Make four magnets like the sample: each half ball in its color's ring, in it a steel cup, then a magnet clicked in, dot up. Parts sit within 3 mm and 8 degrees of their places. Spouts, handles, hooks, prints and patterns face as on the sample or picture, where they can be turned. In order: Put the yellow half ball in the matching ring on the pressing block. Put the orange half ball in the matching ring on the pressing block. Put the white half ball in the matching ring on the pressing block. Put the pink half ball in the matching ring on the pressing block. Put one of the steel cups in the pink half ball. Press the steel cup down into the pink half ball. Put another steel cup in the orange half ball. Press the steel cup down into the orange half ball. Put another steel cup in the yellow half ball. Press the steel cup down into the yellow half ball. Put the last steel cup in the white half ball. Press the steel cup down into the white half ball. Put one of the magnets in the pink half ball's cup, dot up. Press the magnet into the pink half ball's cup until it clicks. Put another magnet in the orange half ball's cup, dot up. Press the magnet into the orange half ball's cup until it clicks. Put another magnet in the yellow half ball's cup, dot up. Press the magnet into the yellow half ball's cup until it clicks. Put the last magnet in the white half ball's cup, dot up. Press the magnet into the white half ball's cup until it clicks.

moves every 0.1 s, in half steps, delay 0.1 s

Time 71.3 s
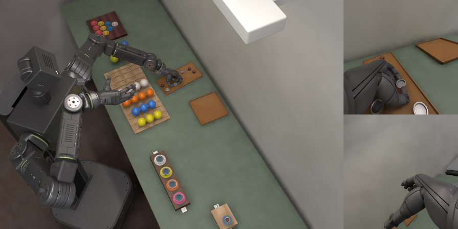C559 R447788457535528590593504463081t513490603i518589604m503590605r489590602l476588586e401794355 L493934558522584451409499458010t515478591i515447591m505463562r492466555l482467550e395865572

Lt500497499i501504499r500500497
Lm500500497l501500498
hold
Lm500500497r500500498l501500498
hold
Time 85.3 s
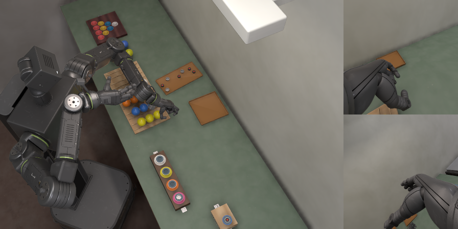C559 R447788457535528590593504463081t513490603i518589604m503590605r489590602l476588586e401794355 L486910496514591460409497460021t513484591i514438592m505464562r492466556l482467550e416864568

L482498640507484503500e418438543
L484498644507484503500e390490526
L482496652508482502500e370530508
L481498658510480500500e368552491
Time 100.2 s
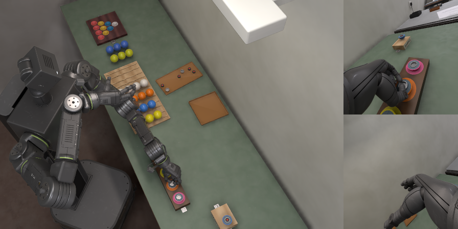C559 R447788457535528590593504463081t513490603i518589604m503590605r489590602l476588586e401794355 L489923413491595469403499526000t515470590i515452591m505464562r491466555l482467550e435893499

L498514501m500500501
L498516501r500500501l500500501e504500502
L500518500t500501501
L500518500t500501502i500499502
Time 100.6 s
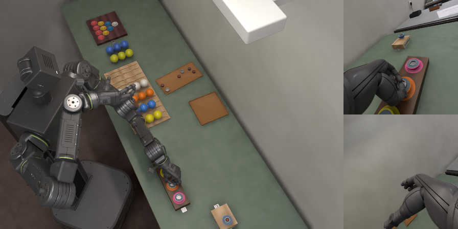C559 R447788457535528590593504463081t513490603i518589604m503590605r489590602l476588586e401794355 L489925413491595469403499526000t515469589i516453591m505463562r492467555l482467549e434893499

L500518500500500500500i499499502
L498522501t499501502i499498502
L498526501
L498528501t498502503
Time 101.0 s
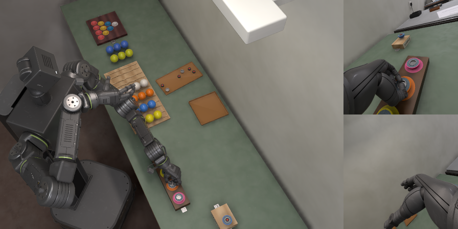C559 R446788457535528590593504463081t513490603i518589604m503590605r489590602l476588586e401794355 L489926413492595468403500526000t515469589i516453591m505464563r492466556l482467550e435893500

hold
Lt499501501i499498502
Lt500499500i500500501m500500498r500500498l500500498
Lm500500497
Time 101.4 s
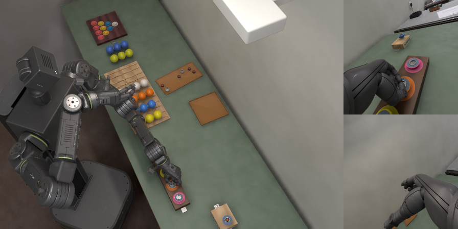C559 R446788457535528590593504463081t513490603i518589604m503590605r489590602l476588586e401794355 L489926413492594468403500526000t515468589i516453589m505464563r492466556l482467550e435893499

Lr500500497
L494518502m500500497l501500498
L494502502
L494486502m500500497r500500498l501500498
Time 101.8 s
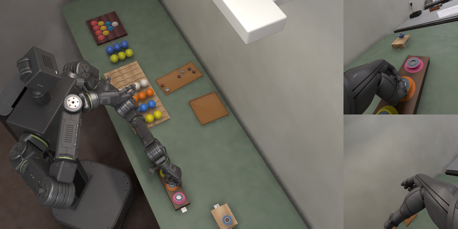C559 R447788457535528590593504463081t513490603i518589604m503590605r489590602l476588586e401794355 L489927413492595468403500526000t517466588i516454587m505464559r492466553l482467547e435893499

L496484501l500499498e491504494
L496484501t499500501r500499498e477512484
L496482501t499507502i499494502m500501504r500500502l500500502e478512481
L497462502t498513501i498488501m500501504l500500502e501496494
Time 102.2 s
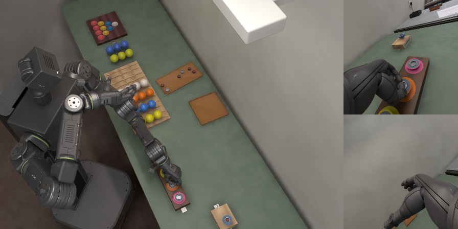C559 R447788457535528590593504463081t513490603i518589604m503590605r489590602l476588586e401794355 L489925413491595469403499526000t515467589i516453590m505464557r492466551l482466545e434894499

L498438508t499515501i498485501e533476516
L502416532t499512501m500500502r500500502l500500501e549466540
L503416561502498499500t499507500m500499502l500500501e542470558
L506436598503498501500r500500502l500500501
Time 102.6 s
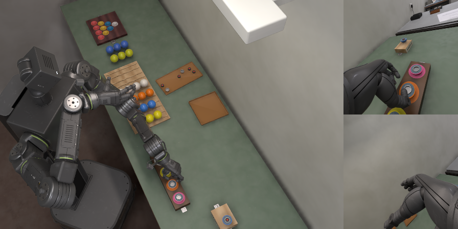C559 R447788457535528590593504463081t513490603i518589604m503590605r489590602l476588586e401794355 L489915415491595469403500526019t514482591i514438591m505465561r492466554l482467548e436892500

L508462625504496499500l500500501
L508484644l500500501
L509494649504496499500e474494619
L508498651504496499500l500500501e469488618
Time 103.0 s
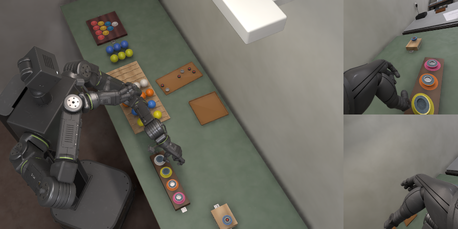C559 R447788457535528590593504463081t513490603i518589604m503590605r489590602l476588586e401794355 L491909434493595470403500524022t513484590i514438591m505464562r492466555l482467549e438890515

L511500652506496501500
L511500652507496500500
L510500653
L508500651506496498500
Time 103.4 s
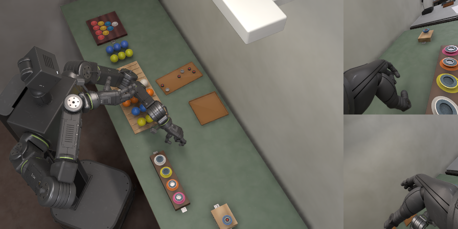C559 R447788457535528590593504463081t513490603i518589604m503590605r489590602l476588586e401794355 L493909458493596473402499521022t513484590i514438591m505464562r492466555l482467550e432887534

L510500650506496498500
L509498649506496498500
L511498647506496498500
L509498649507496500500
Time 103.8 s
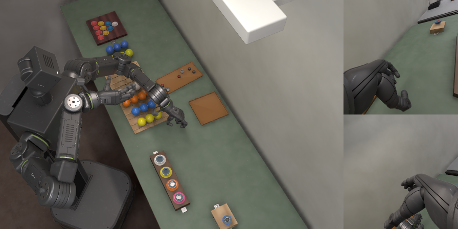C559 R447788457535528590593504463081t513490603i518589604m503590605r489590602l476588586e401794355 L495910482494597475402499519022t513484590i514438591m505464562r492466555l482467550e425878553

L510500650507494500500
L510500650
L511498647506494498500
L511496647506496498500
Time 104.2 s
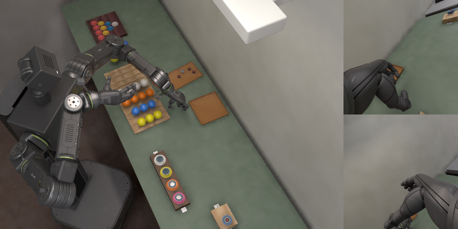C559 R447788457535528590593504463081t513490603i518589604m503590605r489590602l476588586e401794355 L496910504495597477401499517022t513484590i514438591m505464562r492466555l482467550e418863567

L511496645506496498500
L510498646506496498500
L511498647506494498500
L509500649506494498500
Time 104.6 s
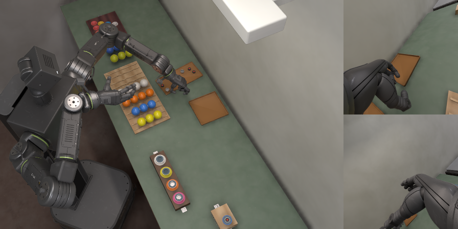C559 R447788457535528590593504463081t513490603i518589604m503590605r489590602l476588586e401794355 L499910530496598480401499514022t513484590i514438591m505464562r492466555l482467550e412851574

L508500651507494500500
L507502652507496500500
L506504651507496500500
L506512648
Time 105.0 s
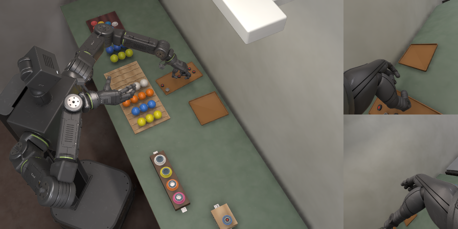C559 R447788457535528590593504463081t513490603i518589604m503590605r489590602l476588586e401794355 L501910554497598483401499512022t513484590i514438591m505464562r492466555l482467550e407852575

L506524641504496499500
L505546625504496499500
L503564604504496499500
L502572581
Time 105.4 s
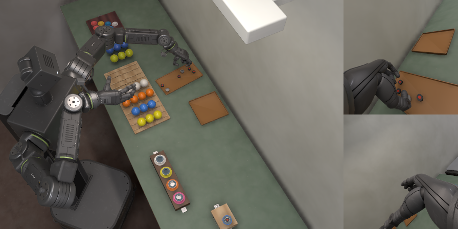C559 R447788457535528590593504463081t513490603i518589604m503590605r489590602l476588586e401794355 L502914577498599485400500510022t513484590i514438591m505464562r492466555l482467550e408854574

L500570558
L500560539
L499546523
L498526511
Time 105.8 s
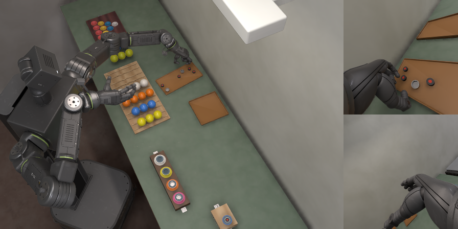C559 R447788457535528590593504463081t513490603i518589604m503590605r489590602l476588586e401794355 L503925587498599485400500509022t513484590i514438591m505464562r492466555l482467550e414861570

hold
hold
hold
hold
hold
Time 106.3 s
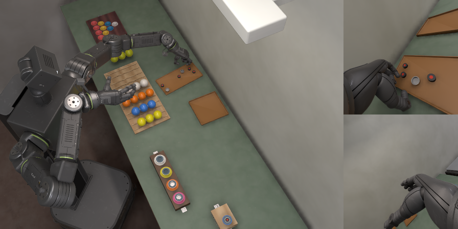C559 R447788457535528590593504463081t513490603i518589604m503590605r489590602l476588586e401794355 L503927588498599486400499509022t513484590i514438591m505464562r492466555l482467550e416863568

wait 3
L495500479
L493506461
L494518456
L494528463
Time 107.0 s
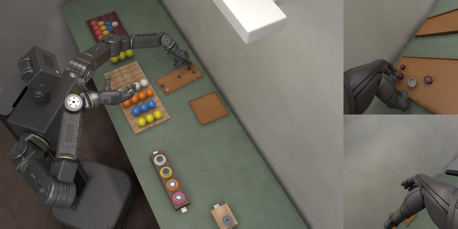C559 R447788457535528590593504463081t513490603i518589604m503590605r489590602l476588586e401794355 L503928585498599486400499509022t513484590i514438591m505464562r492466555l482467550e415863569

L496530476
L495526486
L496520493
L496512498
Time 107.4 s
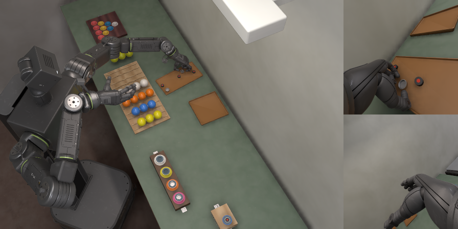C559 R447788457535528590593504463081t513490603i518589604m503590605r489590602l476588586e401794355 L502933581498599486400499509022t513484590i514438591m505464562r492466555l482467550e414865568

hold
hold
hold
Lt501497500i500503500
Lt501495500i500505500
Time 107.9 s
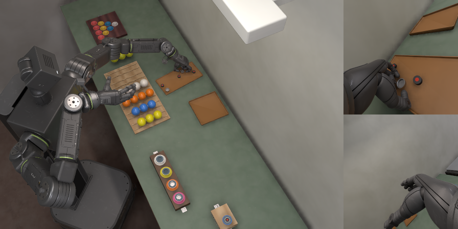C559 R447788457535528590593504463081t513490603i518589604m503590605r489590602l476588586e401794355 L502934581498599486400499509022t513484590i514438591m505464562r492466555l482467550e414866567

hold
Li500505500
Lt500498500i500504500
Lt500498500i500505500
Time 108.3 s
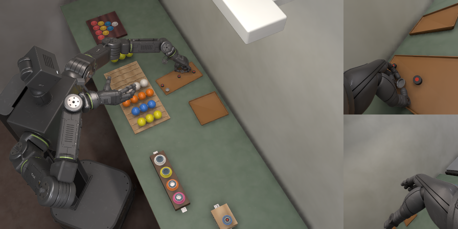C559 R447788457535528590593504463081t513490603i518589604m503590605r489590602l476588586e401794355 L502934581498599486400499509015t514480590i514443591m505464562r492466555l482467550e414866567

Lt500497500i500504500
Lt500497500i500504500
Lt500501500i500501500
Lt500498499i500503499m500500498r500500498l501500499
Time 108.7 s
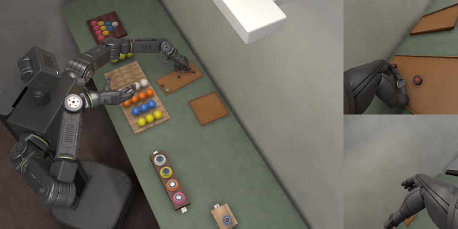C559 R447788457535528590593504463081t513490603i518589604m503590605r489590602l476588586e401794355 L502934581498599486400499509010t514478590i515446592m505464562r492466555l482467550e414866567

Lm500500497l501500498
Lt501496499i501503499r500500497
Li501504499m500500497l500500498
Lm500500497r500500498l500500498
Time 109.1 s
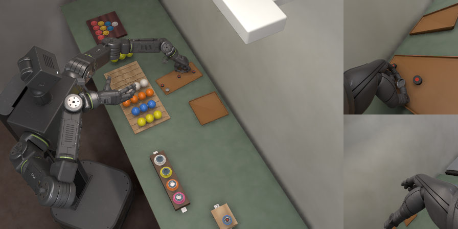C559 R447788457535528590593504463081t513490603i518589604m503590605r489590602l476588586e401794355 L502934581498599486400499509010t515477590i515447591m505464559r492466553l482467548e414866567

Lr500500498
hold
Lt499498499m500499499r500499498l500499499
hold
L499494498
